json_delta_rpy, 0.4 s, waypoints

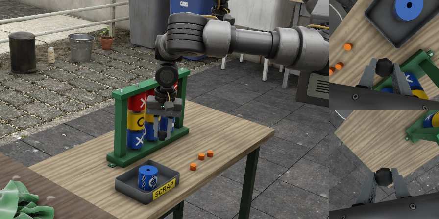R 475 -183 323, 0 0 -100, 69 72 0, 29. L 517 253 130, 1 0 -100, 96 27 1, 29. Base. Camera 56 1536 783, 31 -87 -38, -93 -36 6

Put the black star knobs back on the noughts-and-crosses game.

{"right": {"position": {"x": 32.2, "y": 55.4, "z": -10.0}, "rotation": {"roll": -0.1, "pitch": -0.2, "yaw": 6.2}, "grip": 0.17}, "left": {"position": {"x": 15.0, "y": 16.5, "z": 100.0}, "rotation": {"roll": -0.2, "pitch": 0.4, "yaw": 41.8}, "grip": 0.16}, "base": {"forward": -0.1, "left": 0.0, "turn_left": 0.0}}
